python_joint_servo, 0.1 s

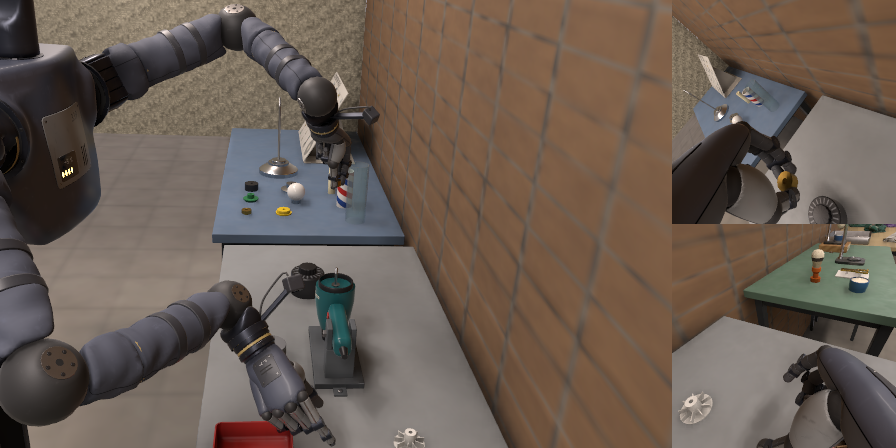R joints 44 38 -76 105 2 -93 151, 565 -200 79, 58 18 -80, 30 -95 0, 47, tips 15 4 125, 15 89 126, 6 44 74, -10 40 65, -22 40 59. L joints 116 44 -123 104 77 -97 131, 537 318 276, 0 0 -100, -24 -97 0, 13, tips 15 -33 124, 23 -59 124, 7 -61 125, -10 -43 56, -22 -42 51. Torso joints 738. Camera 612 -1001 735, -5 92 -39, 100 8 5
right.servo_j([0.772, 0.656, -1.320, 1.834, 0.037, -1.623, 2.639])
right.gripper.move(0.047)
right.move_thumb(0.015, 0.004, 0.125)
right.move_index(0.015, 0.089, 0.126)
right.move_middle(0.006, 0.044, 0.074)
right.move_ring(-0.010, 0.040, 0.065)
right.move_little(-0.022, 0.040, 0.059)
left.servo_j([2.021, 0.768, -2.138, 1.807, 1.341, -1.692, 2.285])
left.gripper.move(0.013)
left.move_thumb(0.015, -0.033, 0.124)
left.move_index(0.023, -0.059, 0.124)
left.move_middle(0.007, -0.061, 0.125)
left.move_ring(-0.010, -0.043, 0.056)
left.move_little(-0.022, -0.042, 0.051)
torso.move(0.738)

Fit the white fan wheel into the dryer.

right.servo_j([0.805, 0.583, -1.326, 1.675, -0.003, -1.480, 2.644])
right.move_thumb(0.015, 0.005, 0.125)
right.move_index(0.015, 0.089, 0.125)
right.move_middle(0.006, 0.044, 0.073)
right.move_ring(-0.010, 0.041, 0.065)
right.move_little(-0.021, 0.040, 0.059)
left.servo_j([2.019, 0.768, -2.139, 1.807, 1.340, -1.691, 2.286])
left.gripper.move(0.000)
left.move_thumb(0.016, -0.056, 0.115)
left.move_index(0.022, -0.050, 0.121)
left.move_middle(0.006, -0.050, 0.119)
left.move_ring(-0.011, -0.044, 0.055)
torso.move(0.739)
